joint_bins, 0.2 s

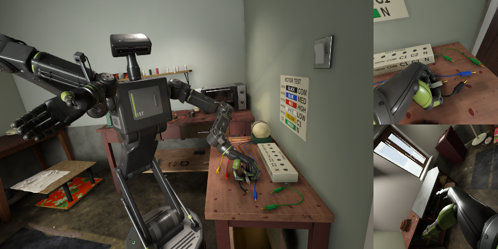R joints -21 133 29 139 -119 110 47, 409 -402 402, 89 -44 -13, -46 -84 -28, 96, tips 15 -12 123, 21 106 124, 4 106 125, -13 107 122, -28 104 102. L joints 50 39 -79 102 9 -74 129, 546 151 -3, 37 -34 -86, -70 -71 -3, 11, tips 17 -28 106, 18 -66 107, 6 -44 74, -10 -40 66, -21 -39 60. Torso joints 401. Base. Camera 908 -408 449, -76 59 -27, 64 76 -13

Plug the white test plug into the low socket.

128 128 128 128 128 128 128 255 128 128 128 128 128 128 128 128 128 128 128 128 128 128 128 128 128 128 128 128 128 128 19 128 124 128 128 132 128 128 128 128 128 128 128 128 128 128 128 128 128 128
